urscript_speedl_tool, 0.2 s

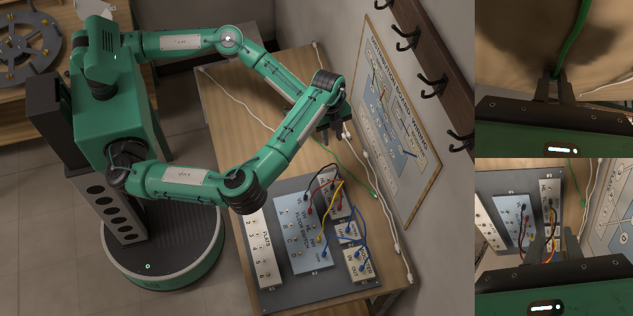R 173 1273 779, 11 97 -22, 93 -3 35, 32. L 60 1537 1071, -41 75 52, -79 0 -62, 14. Base. Camera 1542, -7 87 49, 100 9 0

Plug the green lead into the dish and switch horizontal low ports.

speedl(in_tool([0.105, 0.031, 0.092, -0.05, -0.26, -0.12]), a=5) # right
rq_move(180) # right
speedl(in_tool([-0.082, -0.013, 0.006, 0.00, 0.00, 0.00]), a=5) # left
rq_move(255) # left
set_base([0.000, 0.000, 0.00])
